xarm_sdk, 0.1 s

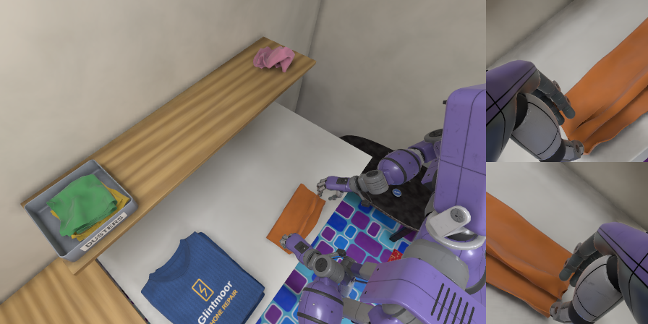R 350 -152 836, 10 8 -99, 96 23 12, 28, tips 15 25 124, 21 68 125, 4 69 125, -13 69 122. L 333 115 836, 11 -8 -99, -97 19 -13, 28, tips 15 -25 124, 21 -68 125, 4 -69 125, -13 -69 121. Base. Camera 305 451 1826, 36 -42 -83, -76 -65 0
right.set_servo_cartesian([350.0, -151.7, 836.2, 173.0, -3.3, 104.0])
right.set_gripper_position(251)
right.move_thumb(15.4, 25.1, 124.4)
right.move_index(21.1, 68.0, 125.0)
right.move_middle(4.3, 68.9, 125.0)
right.move_ring(-12.7, 68.9, 121.7)
left.set_servo_cartesian([333.2, 115.3, 835.8, -172.7, -3.1, -101.4])
left.set_gripper_position(252)
left.move_thumb(15.0, -25.1, 124.4)
left.move_index(21.5, -68.3, 125.3)
left.move_middle(4.0, -68.7, 125.4)
left.move_ring(-12.7, -69.0, 121.5)
base.move(0.0, 0.0, 0.0)

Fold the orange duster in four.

right.set_servo_cartesian([360.9, -153.3, 853.2, 173.0, -3.2, 104.1])
right.set_gripper_position(250)
right.move_thumb(15.3, 25.2, 124.4)
right.move_index(21.1, 68.1, 125.0)
right.move_middle(3.9, 69.0, 124.8)
right.move_ring(-13.0, 68.9, 121.1)
left.set_servo_cartesian([345.2, 116.7, 852.8, -173.1, -3.2, -101.4])
left.set_gripper_position(251)
left.move_thumb(14.9, -24.6, 124.3)
left.move_index(21.7, -68.1, 125.7)
left.move_middle(4.1, -69.1, 125.2)
left.move_ring(-12.8, -69.2, 121.5)
base.move(0.1, -0.1, 0.0)
